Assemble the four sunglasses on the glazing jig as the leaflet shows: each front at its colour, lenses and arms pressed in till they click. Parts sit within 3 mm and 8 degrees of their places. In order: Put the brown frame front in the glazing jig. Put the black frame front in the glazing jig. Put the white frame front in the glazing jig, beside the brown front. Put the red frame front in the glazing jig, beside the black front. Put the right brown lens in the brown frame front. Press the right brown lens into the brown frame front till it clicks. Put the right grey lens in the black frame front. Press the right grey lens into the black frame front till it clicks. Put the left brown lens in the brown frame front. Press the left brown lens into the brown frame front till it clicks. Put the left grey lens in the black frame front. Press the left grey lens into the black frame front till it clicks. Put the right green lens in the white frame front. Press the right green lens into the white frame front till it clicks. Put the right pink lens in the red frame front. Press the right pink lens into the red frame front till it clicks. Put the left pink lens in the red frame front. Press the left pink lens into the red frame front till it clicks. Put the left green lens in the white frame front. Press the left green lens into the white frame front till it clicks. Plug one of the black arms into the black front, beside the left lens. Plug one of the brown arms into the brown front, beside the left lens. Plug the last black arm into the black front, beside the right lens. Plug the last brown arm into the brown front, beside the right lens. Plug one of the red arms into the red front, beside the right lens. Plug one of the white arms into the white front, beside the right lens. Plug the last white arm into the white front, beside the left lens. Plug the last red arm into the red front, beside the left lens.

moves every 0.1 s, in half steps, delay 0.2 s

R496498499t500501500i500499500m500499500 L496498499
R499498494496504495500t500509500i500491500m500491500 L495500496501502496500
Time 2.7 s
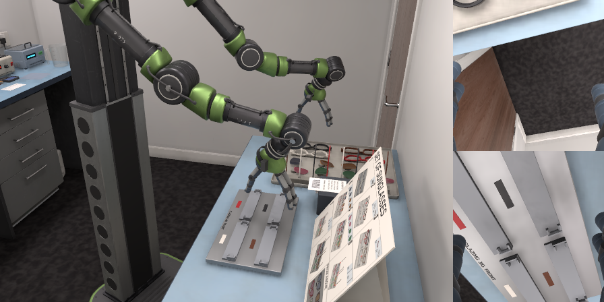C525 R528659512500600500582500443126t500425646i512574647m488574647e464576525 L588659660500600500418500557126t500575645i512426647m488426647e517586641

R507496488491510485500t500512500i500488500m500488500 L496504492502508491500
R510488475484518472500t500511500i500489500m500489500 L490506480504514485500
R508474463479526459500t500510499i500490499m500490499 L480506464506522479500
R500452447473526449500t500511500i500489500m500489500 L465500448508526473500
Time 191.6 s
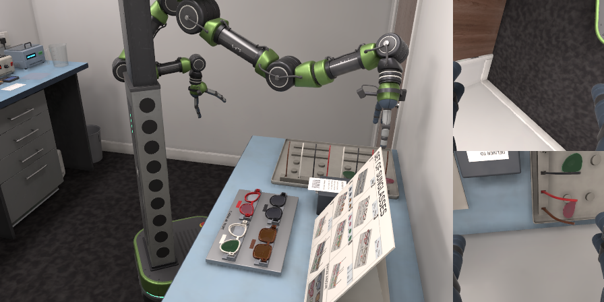C525 R616619541502600510521490597126t500425646i512574647m488574647e550590601 L477676748554584502416554491126t500575645i512426647m488426647e380620727

B524534536
B515523524
hold
hold
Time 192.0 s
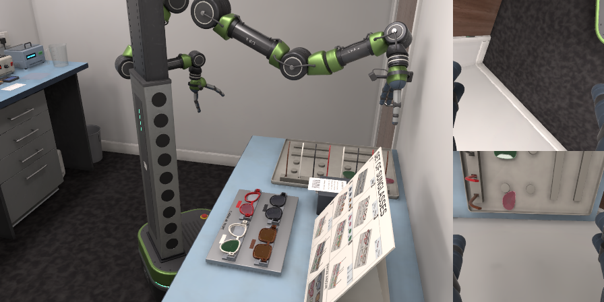C525 R636618584500600508510492599126t500425646i512574647m488574647e563589629 L475677774553585507417553481126t500575645i512426647m488426647e380619738

hold
hold
hold
hold
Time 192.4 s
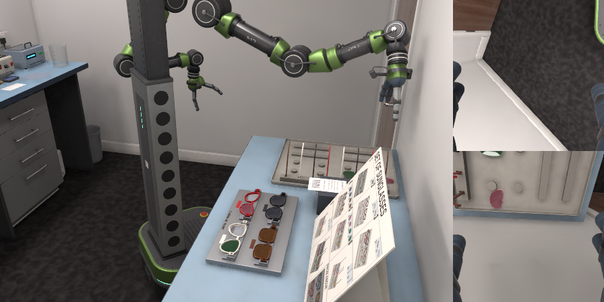C525 R635619581501600509510491599126t500425646i512574647m488574647e562589629 L473676771553584508418554482126t500575645i512426647m488426647e379619738

hold
hold
hold
hold
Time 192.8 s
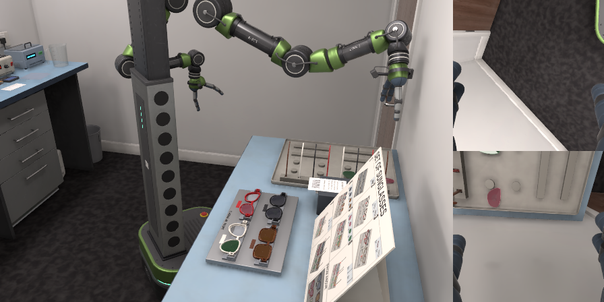C525 R637618585501600508509492599126t500425646i512574647m488574647e563589630 L474677774553585508417553481126t500575645i512426647m488426647e380620738

hold
hold
hold
hold
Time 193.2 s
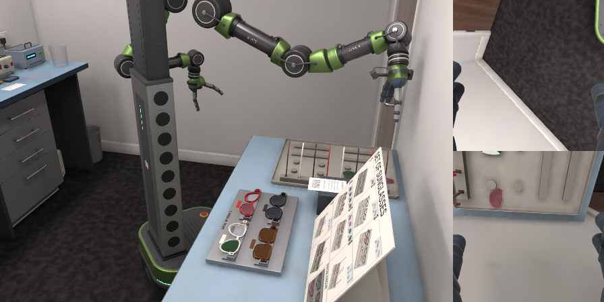C525 R636619583501600509510491599126t500425646i512574647m488574647e563589629 L474676773553585508418553481126t500575645i512426647m488426647e380620738

R496502499 L497504500
R496510499e501512498 L496512499e498514503
R496524499e501526498 L497526500e499528502
R497540500e500542500 L497542500e499544502
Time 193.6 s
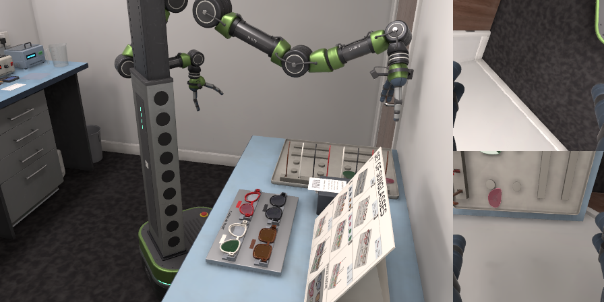C525 R636619584501600509510491599126t500425646i512574647m488574647e563590629 L474677773553585508418553481126t500575645i512426647m488426647e379620738

R499552502e500552500 L499554502e500552503
R499564502e499560502 L499568502e500556503
R496564502e499560502 L497566500e499558502
R496562502e499560502 L497564500e499558502
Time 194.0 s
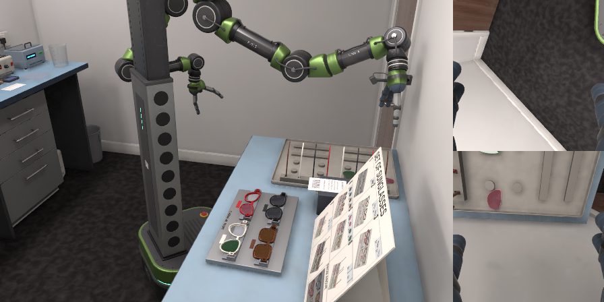C525 R636626584501600509510491599126t500425646i512574647m488574647e562597629 L474684773553585508418553481126t500575645i512426647m488426647e379627738

R496558502e500558500 L497560500e499558502
R497554500e500556500 L497556500e500558500
R497552500e501556498 L499554502e500558500
R497552500e501556498 L499554502e500558500
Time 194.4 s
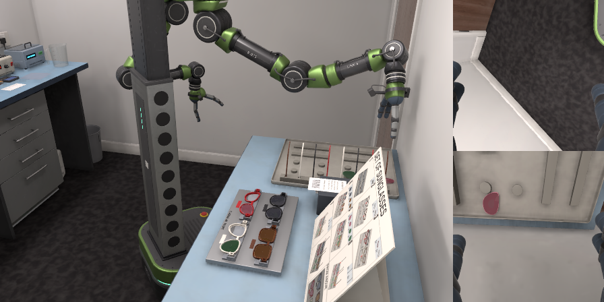C525 R636636584501600509510491599126t500425646i512574647m488574647e562607629 L474694773553585508418553481126t500575645i512426647m488426647e379637738

R496554502e500556500 L497556500e499558502
R496556502e500558500 L497558500e499558502
R496554502e500556500 L497558500e499558502
R497554500e500556500 L496558502e500558500
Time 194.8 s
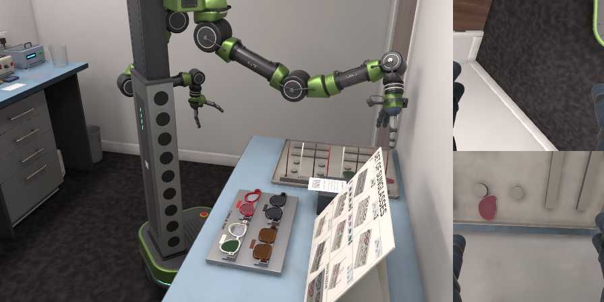C525 R636645584501600509510491599126t500425646i512574647m488574647e562616629 L474703773553584508418553481126t500575645i512426647m488426647e379646738

R497554500e500556500 L499556502e500558500
R497554500e501554498 L499554502e500558500
R497552500e500554500 L499554502e500556503
R497546500e501550498 L497548500e499554502
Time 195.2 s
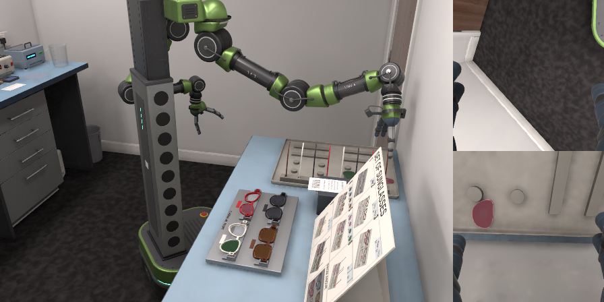C525 R636654584501600509510491599126t500425646i512574647m488574647e562625629 L474712773553585508418553481126t500575645i512426647m488426647e380655738

R497534500e503544500 L497538500e499550502
hold
hold
hold
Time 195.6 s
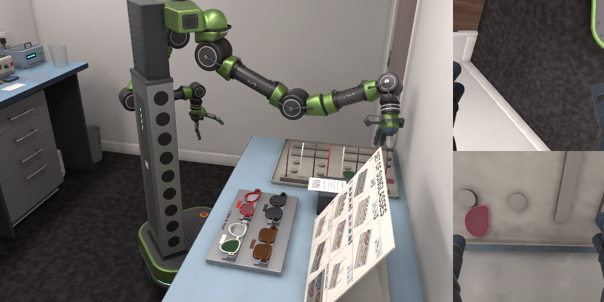C525 R636662584501600509510491599126t500425646i512574647m488574647e563633629 L474720773553584508418553481126t500575645i512426647m488426647e379663738

hold
R499512502
R498524503
R499530504
